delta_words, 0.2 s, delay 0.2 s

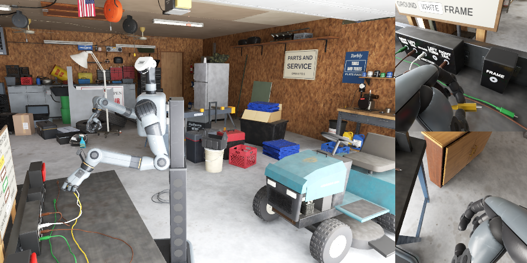R -733 471 1924, 43 89 -17, -90 43 -7, 11, tips 17 27 107, 26 65 109, 6 44 75, -13 40 67. L -651 624 1280, -46 85 25, 26 -14 96, 0, tips 16 -33 108, 25 -55 109, 6 -45 63, -14 -42 56. Base. Camera 1597, 0 24 97, 100 -1 0

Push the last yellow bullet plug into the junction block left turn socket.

R right 0t499500500m500500500r500500500 L right 19 up 13 near 41 tipaway 1 ccw 17 tipleft 2 open 1t502494497i500505497m500500500r500500500 B500500500
